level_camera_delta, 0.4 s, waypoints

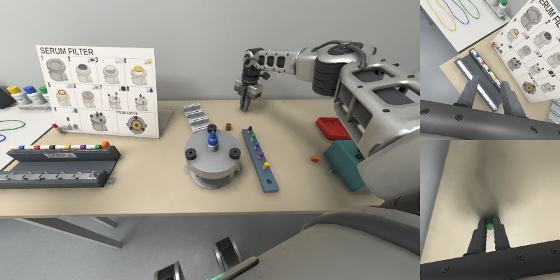R 159 367 566, -1 100 0, 64 0 -77, 14. L -445 69 194, -32 82 47, 76 -8 65, 40. Base. Head -22 46. Camera 383, 0 72 70, 100 0 0

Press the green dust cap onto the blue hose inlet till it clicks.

R495469488500500500486 B500500500 E501500
